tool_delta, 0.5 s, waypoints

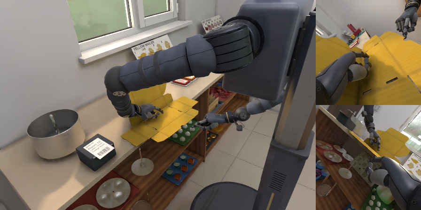R 189 716 876, -55 83 9, -82 -56 13, 0, tips 33 79 95, 29 110 122, 6 40 64, -10 38 59, -22 37 55. L -72 645 906, 22 94 25, -61 34 -72, 0, tips 32 -78 95, 29 -110 122, 5 -40 64, -10 -37 59, -22 -37 54. Base. Camera 1433, -4 52 85, 100 8 0

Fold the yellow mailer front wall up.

R501500500t499500500i500501500m500500500r500500500l500500500 L502506516t500500500i500501500m501501501r500500500l501499500 B500500500
